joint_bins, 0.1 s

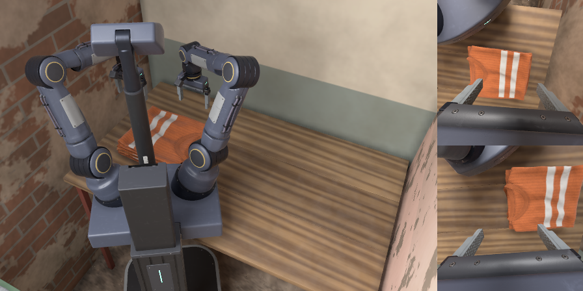R joints -42 3 -21 112 -19 73 60, 341 -170 322, 1 0 -100, 54 84 0, 108. L joints -29 16 7 97 -18 80 8, 370 67 359, 0 0 -100, 55 84 -1, 108. Torso joints 585. Base. Camera -918 -135 1340, 70 -7 -71, -11 -99 0

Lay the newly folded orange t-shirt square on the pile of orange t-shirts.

128 115 129 134 124 135 128 255 126 128 129 124 129 133 130 255 128 128 128 128
